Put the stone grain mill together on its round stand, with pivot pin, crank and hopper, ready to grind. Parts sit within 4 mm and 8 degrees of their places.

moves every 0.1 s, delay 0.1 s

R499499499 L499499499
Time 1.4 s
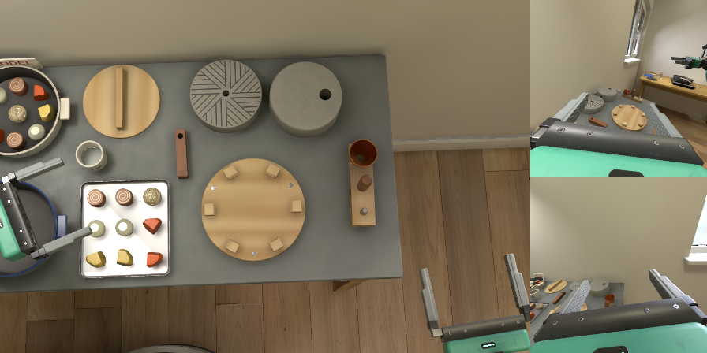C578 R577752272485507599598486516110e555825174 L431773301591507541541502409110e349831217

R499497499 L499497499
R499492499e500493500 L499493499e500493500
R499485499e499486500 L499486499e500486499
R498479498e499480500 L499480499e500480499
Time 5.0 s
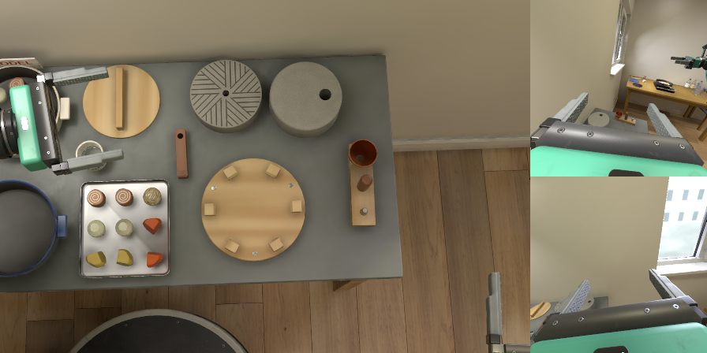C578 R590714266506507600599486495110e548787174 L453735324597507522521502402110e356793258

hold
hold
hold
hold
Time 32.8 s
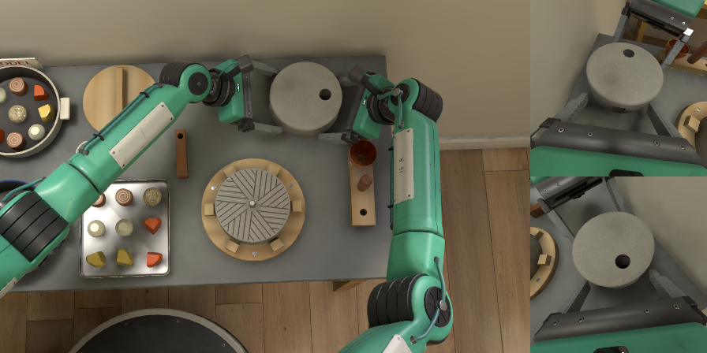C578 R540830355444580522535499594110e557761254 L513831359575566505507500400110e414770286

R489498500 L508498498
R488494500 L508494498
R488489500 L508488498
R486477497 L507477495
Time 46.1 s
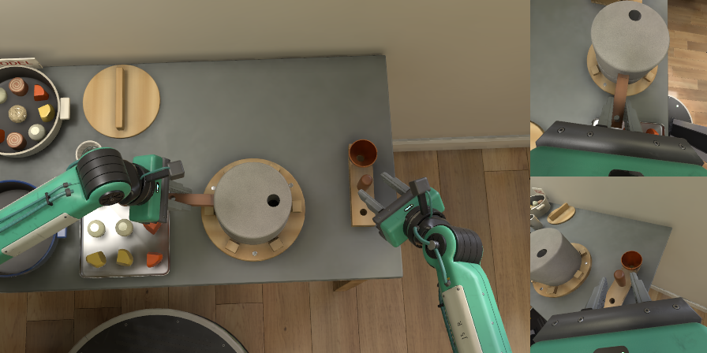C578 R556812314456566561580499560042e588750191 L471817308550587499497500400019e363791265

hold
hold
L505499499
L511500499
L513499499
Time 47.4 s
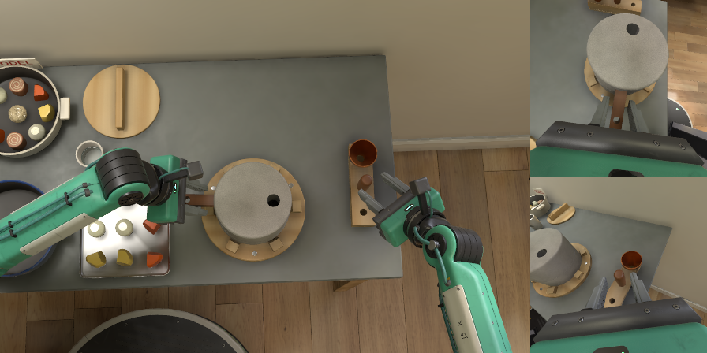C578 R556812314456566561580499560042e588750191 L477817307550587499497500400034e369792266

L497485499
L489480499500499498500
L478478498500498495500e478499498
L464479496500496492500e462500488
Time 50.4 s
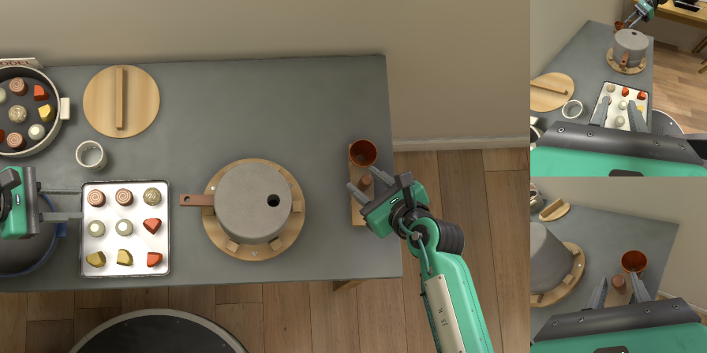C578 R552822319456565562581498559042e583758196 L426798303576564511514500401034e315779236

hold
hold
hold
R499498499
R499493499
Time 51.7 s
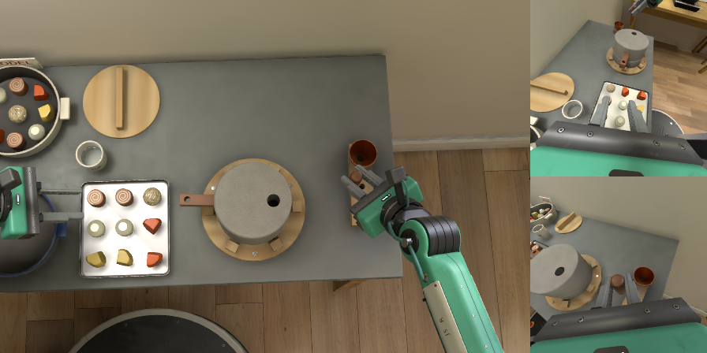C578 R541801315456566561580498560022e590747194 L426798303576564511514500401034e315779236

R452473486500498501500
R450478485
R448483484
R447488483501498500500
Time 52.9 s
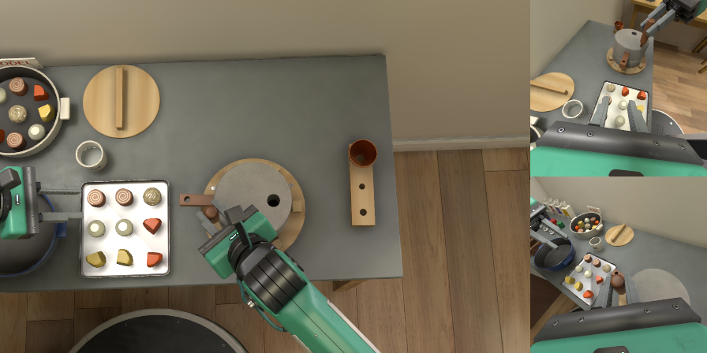C578 R481793299453565559577498563022e569775199 L426798303576564511514500401034e315779236

R497505498
R500503499
hold
hold
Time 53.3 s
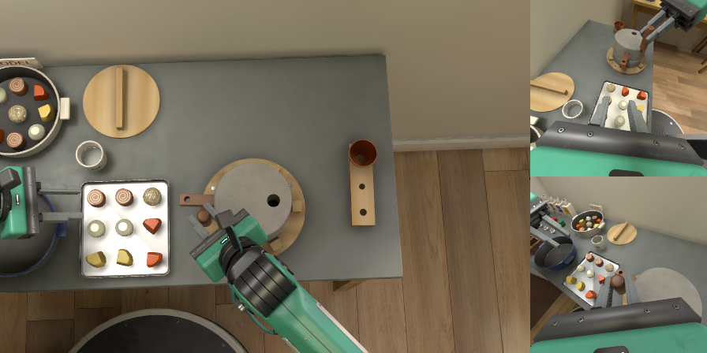C578 R480795298453565559577498564022e568776199 L426798303576564511514500401034e315779236

hold
hold
hold
R501499499
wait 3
R497500503
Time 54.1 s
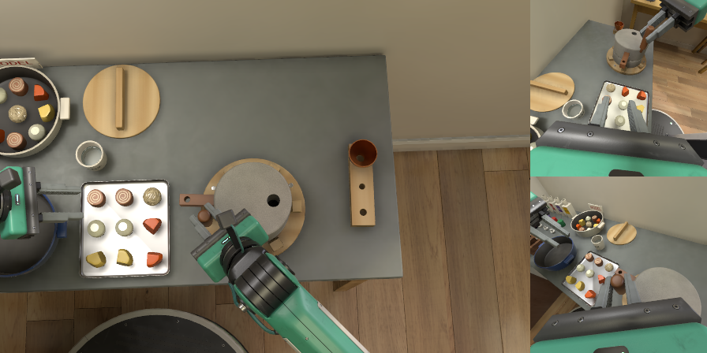C578 R480795298453565559577498564022e568776198 L426798303576564511514500401034e315779236

R493501508
R487503515
R482505519
R482506520
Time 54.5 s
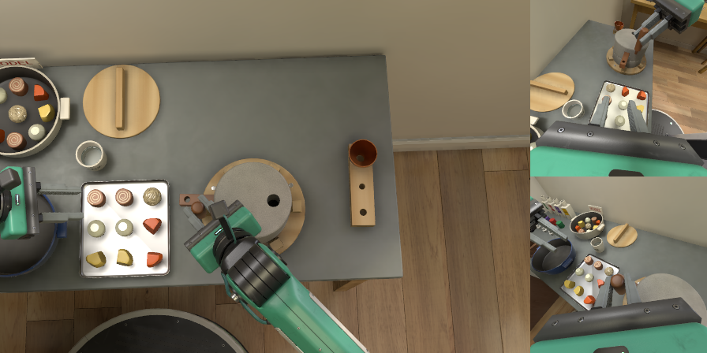C578 R476797304453565559577499564022e562780205 L426798303576564511514500401034e315779236

R484506517
R490506511500500499500
R495506505
R498507501
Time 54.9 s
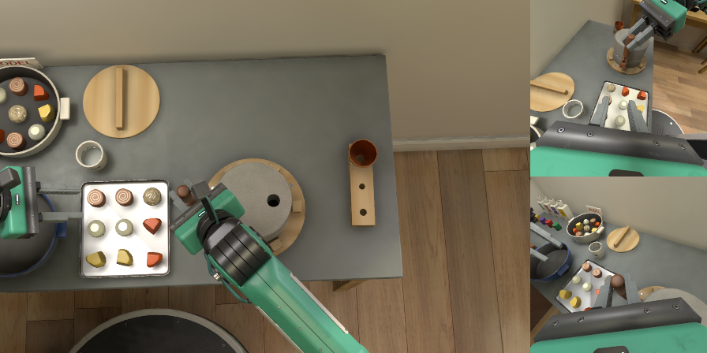C578 R471800310453566559577498564022e557784210 L426798303576564511514500401034e315779236

R499508499
R500508499
R501507499
hold
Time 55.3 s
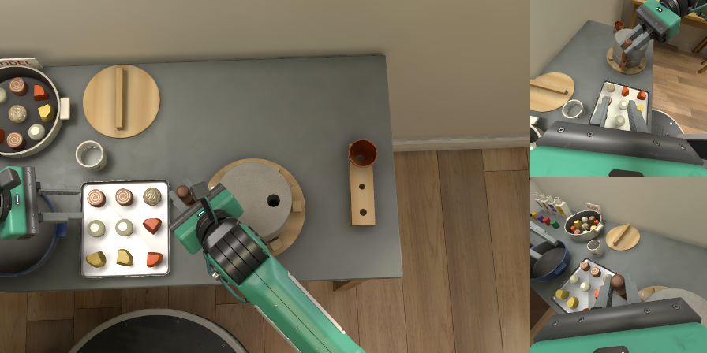C578 R471804310453566559577498564022e556784209 L426798303576564511514500401034e315779236

hold
R500499499
hold
R500500499
R500503499
R500506499
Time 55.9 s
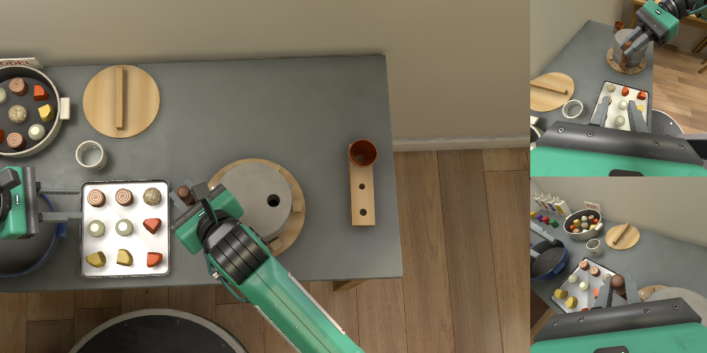C578 R471805310453566559577498564022e556784208 L426798303576564511514500401034e315779236

R500506499
R500504499
R500502499
R500502499500500500517
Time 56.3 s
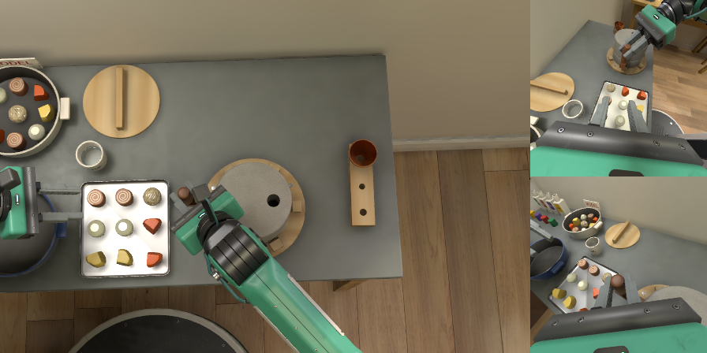C578 R471806310453566559577498564022e556785208 L426798303576564511514500401034e315779236

hold
hold
hold
R501498498
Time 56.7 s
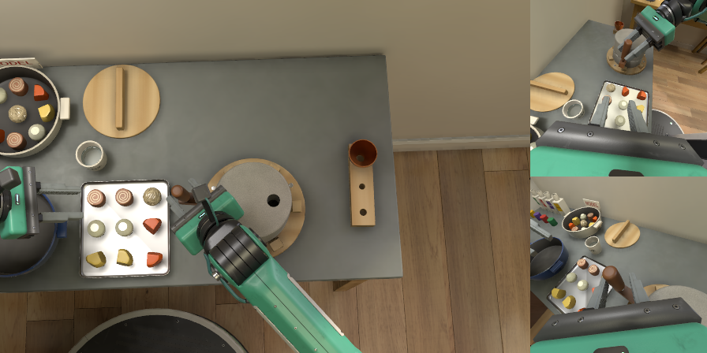C578 R471807310453566559577498564039e556785208 L426798303576564511514500401034e315779236

R504495494
R509492491e513491496
R518491490500499500500e522484494
R529491491500498501534e529478492
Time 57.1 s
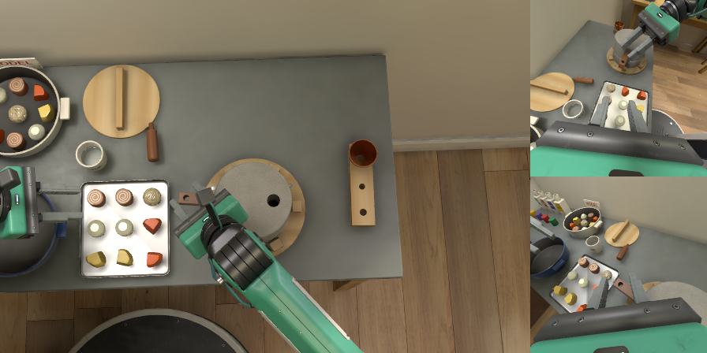C578 R475805307453566559577498564039e561781206 L426798303576564511514500401034e315779236

R541494498500495501500
R550496506500493500500
R553498513500493500500
R553500516501493500500
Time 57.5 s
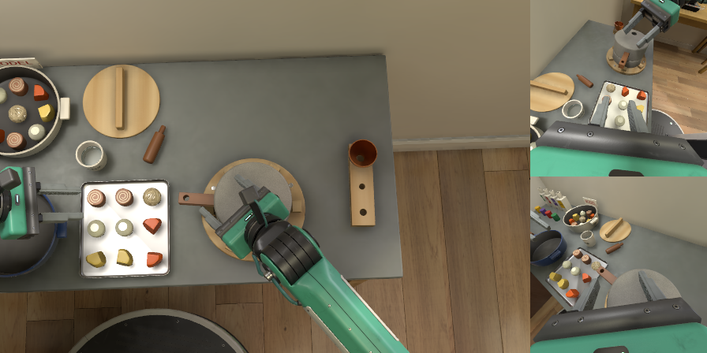C578 R494803309448566554571499570073e577766204 L426798303576564511514500401034e315780236

R553502518501493501500
R553503518500493501500
R552505518500493500500
R551508518501492500500
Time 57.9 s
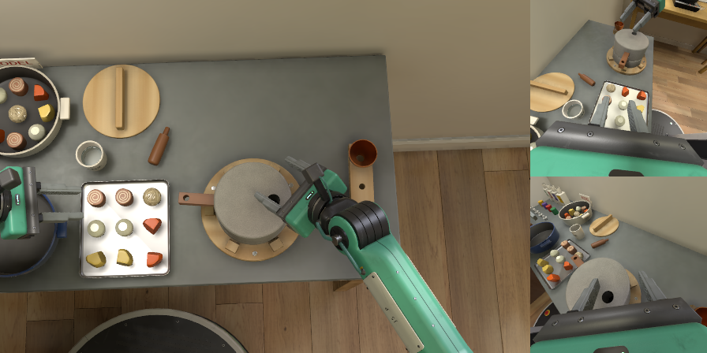C578 R517804317442565549564499577073e585754206 L426798303576564511514500401034e315780236

R550510519501492500500
R549512518501493500500
R549514518500493500500
R548516518500493500500
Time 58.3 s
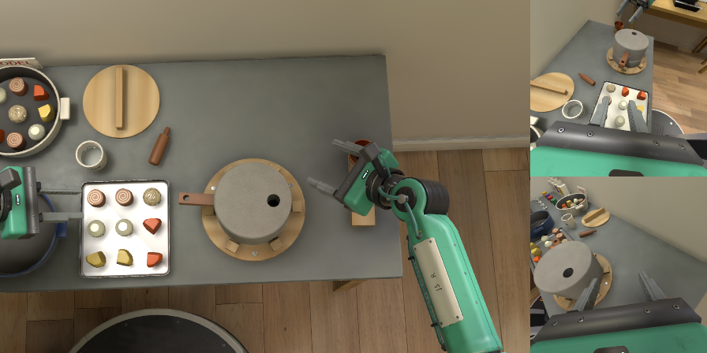C578 R539809325436564543555499584073e583756211 L426798303576564511514500401034e315780236

R543517516500494500500
R536517513501495500500
R525513508
R514508504500499499500
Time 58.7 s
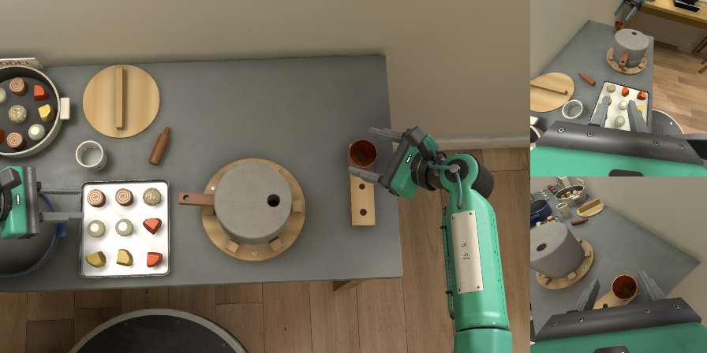C578 R555816331432563538548499588073e579759220 L426798303576564511514500401034e315780236

R506503501
hold
hold
hold
L502502502500502501500
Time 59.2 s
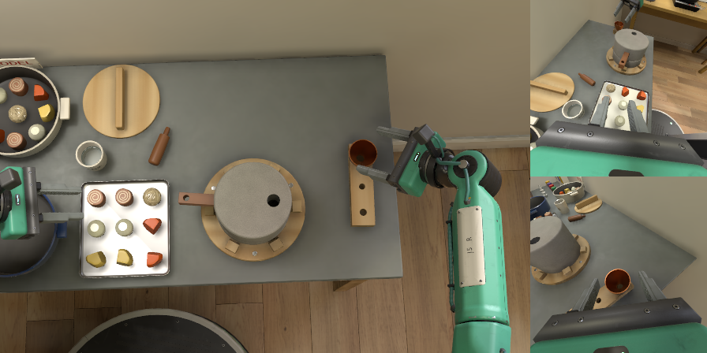C578 R556816331432563538548499588073e579759221 L426798303576564511514500401034e315779236

L505505504499505503500
L506506505499509506500
L506507505500512509506
L505508505501514511500
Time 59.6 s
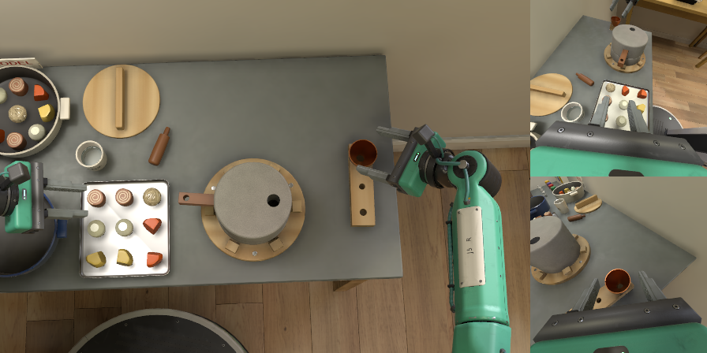C578 R556817331433563538548499588073e579759221 L428800305573569503504500400034e319780246

L505507504501516511500
L505507504501516511500
L504507504501516511500
L504507504502516511500
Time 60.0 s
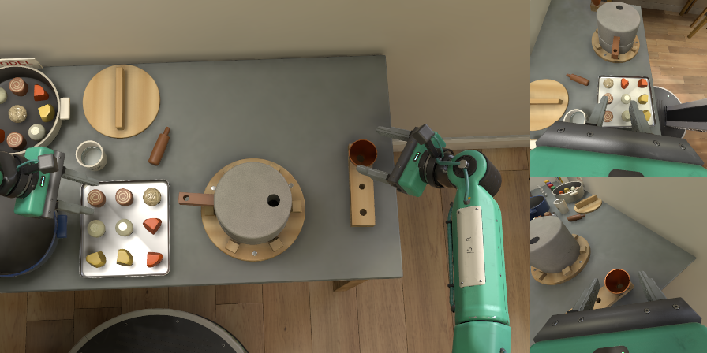C578 R556817331433563538548499588073e579759221 L431804307560580489482500402040e326779260

L504507505503517511500
L504507505504516511500
L504506506505516511500
L503506506506516510500
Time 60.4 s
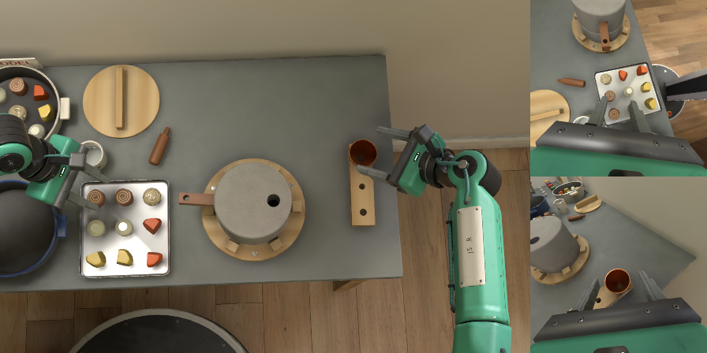C578 R556817331433563538548499588073e579759221 L433807309542589481459500409040e334777272

L504506507506516509500
L504506507506516509500
L504506507507516509500
L504506508508517509500
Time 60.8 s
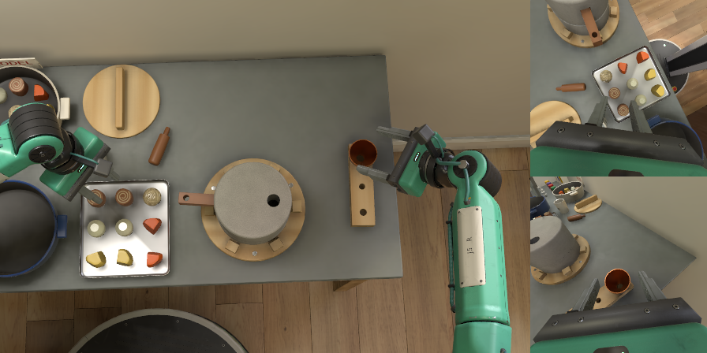C578 R556817331433563538548499588073e579759221 L435810313524595481438500422040e341775281

L504506508508516508500
L504506508509516508500
L504506508509516507500
L505505509509516506500
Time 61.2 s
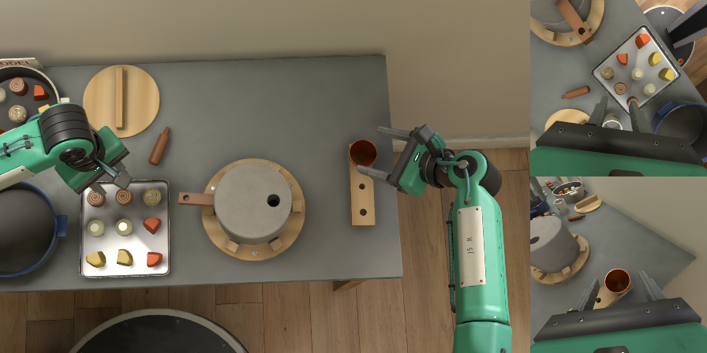C578 R556817331433563538548499588073e579759221 L437813316509599489421500439040e348772287

L505505509510516506500
L506505509510517505500e510491513
L506506509510517505500e509491512
L505505510511516504500
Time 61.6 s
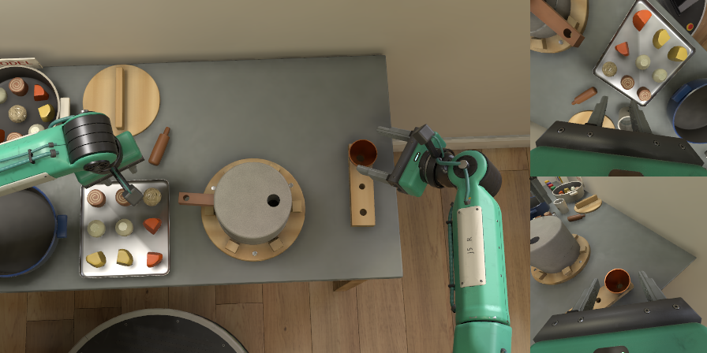C578 R557817331433563538548499588073e579759221 L440816320499600502408500460040e352769293

L506505509511516503500
L507505509511516502500
L507505510511516502500
L507504510512516501500
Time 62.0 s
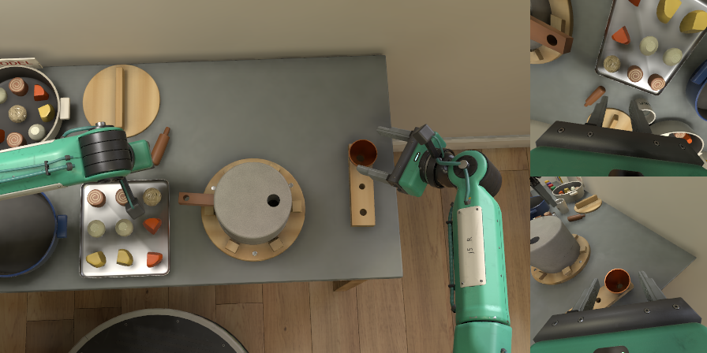C578 R557817331433563538548499588073e579759221 L443818325497598519401500483040e354767295

L508504509512516500500
L508505509511516500500
L508504510511516499500e498494504
L508504509511516498500e496494503
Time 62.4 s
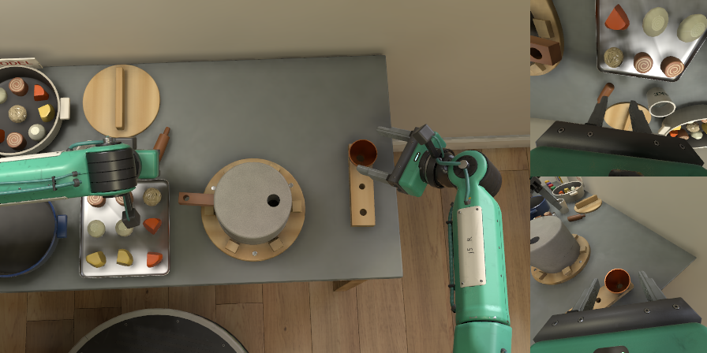C578 R556817331433563538548499588073e579759221 L447821329503594535400500507040e353765296

L509504509511516498500e495496502
L509504508510515498500e496498501
L509504508509513497500e497499500
L508504507506509498500
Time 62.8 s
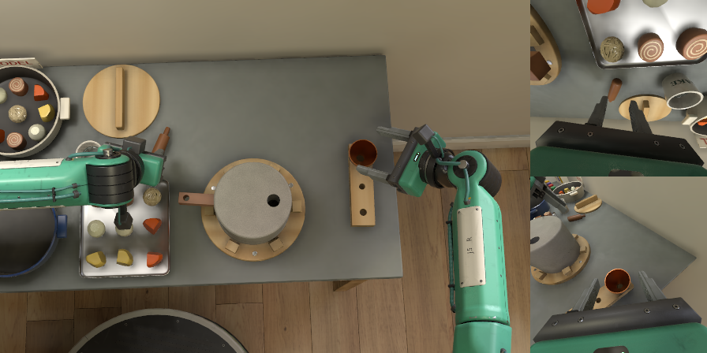C578 R556817331433563538548499588073e579759221 L452823333515587547404500529040e351764297

L506504506504505499500
L504502503502502499500
hold
hold
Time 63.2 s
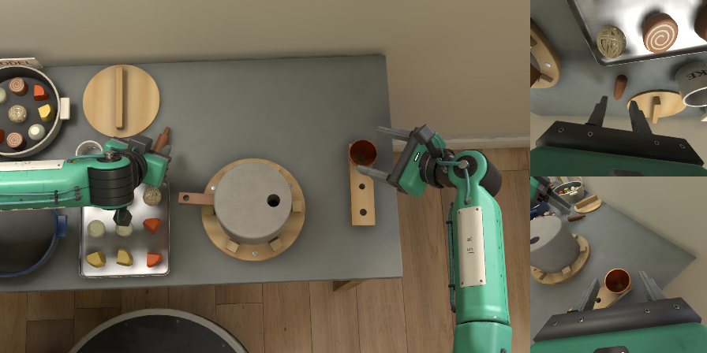C578 R557817331433563538548499588073e579759221 L454824336519584550407500536040e352764296

hold
L499506500
L499514501
L499519500500500499500
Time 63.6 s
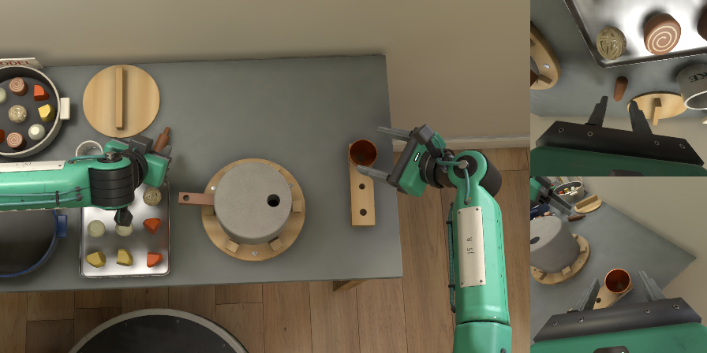C578 R556817331433563538548499588073e579759221 L454827336519584550406500535040e352765296

L499519500
L498515500
L498510499500499500500
L499504499
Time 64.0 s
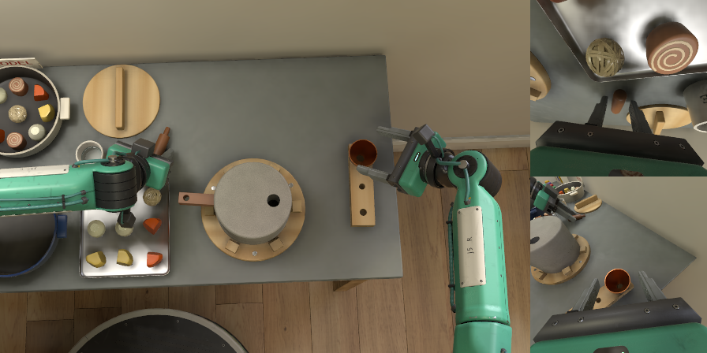C578 R556817331433563538548499588073e579759221 L454834336520584550406501535040e353768293

hold
hold
L499499499500500500472
hold
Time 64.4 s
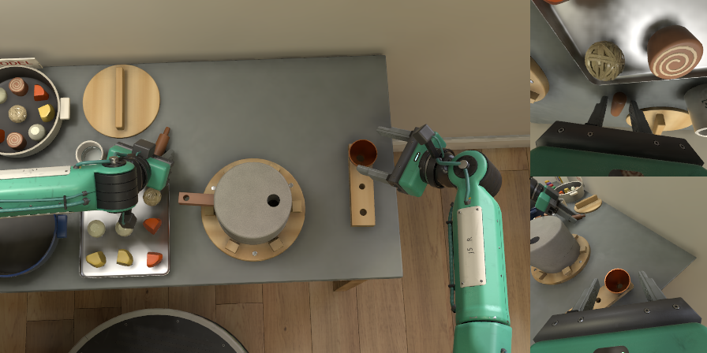C578 R557817331433563538548499588073e579759221 L454834336519584550406501534037e353768293

hold
hold
L499498499
L500492500e500494505
L499485500
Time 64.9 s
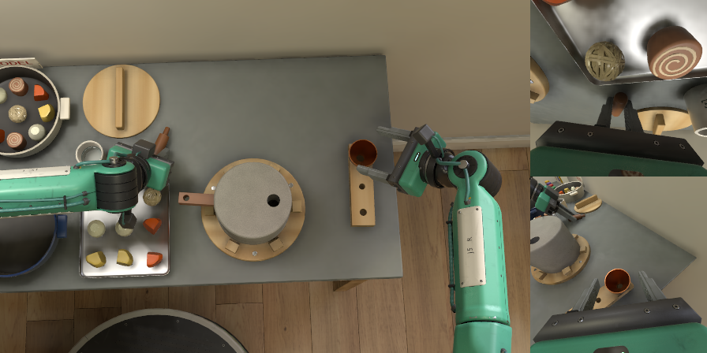C578 R557817331433563538548499588073e579759221 L454834336519584550406501534021e353767294

L499476499499500500500
L499471498498498500500
L499474497495493501500
L499483496491488503500
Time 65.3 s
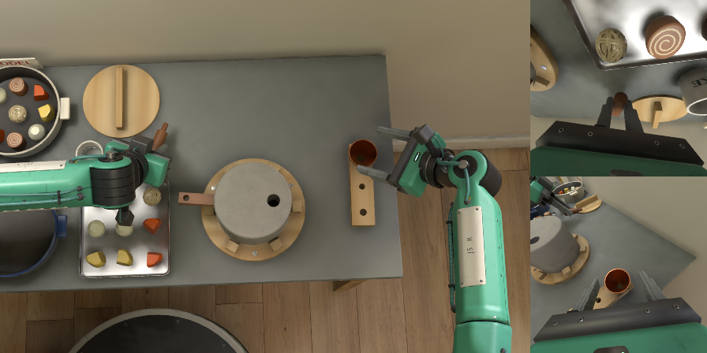C578 R556817331433563538548499588073e579759221 L454824336518585549405501532021e353764297

L499489494489486503500
L500491493488485503500e517499506
L499492493488485502500e516499505
L500492493488485501500
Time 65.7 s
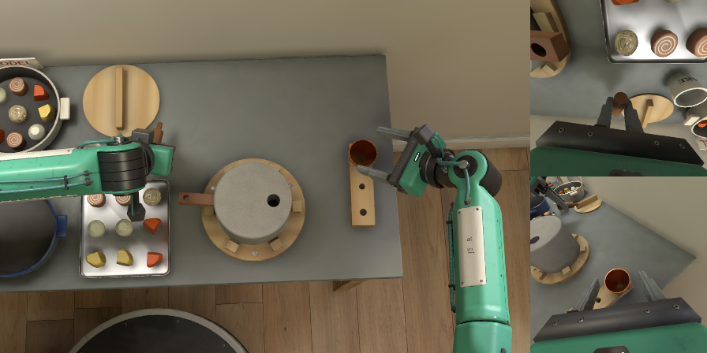C578 R557817331432563538548499588073e579759221 L454820333505593537401501512021e360764299

L500492493488485500500
L501492492488485500500
L500492492488485499500
L501492492488485498500
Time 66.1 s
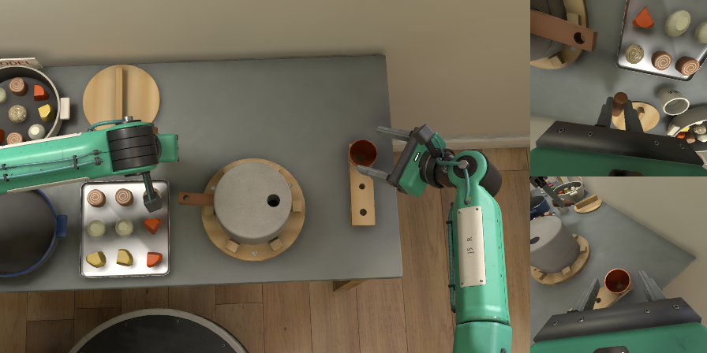C578 R556817331433563538548499588073e579759221 L455817330499598520401501490021e365766298

L501492492488485498500
L502491492488485497500
L503491492489485496500
L503492491489485496500
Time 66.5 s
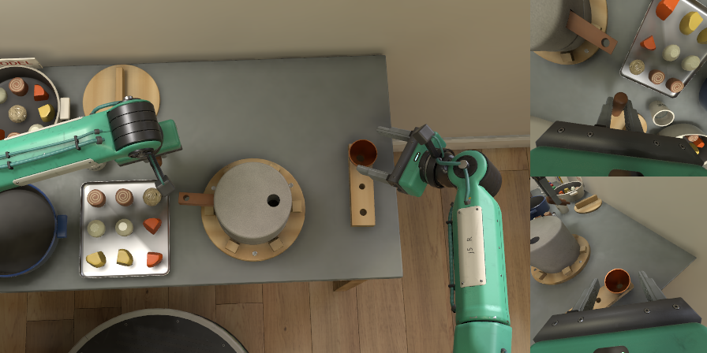C578 R557817331433563538548499588073e579759221 L456813327500600502405501468021e367768297

L504492491489485495500e503504497
L504492492489485494500
L504491493490485493500
L504491492490485493500
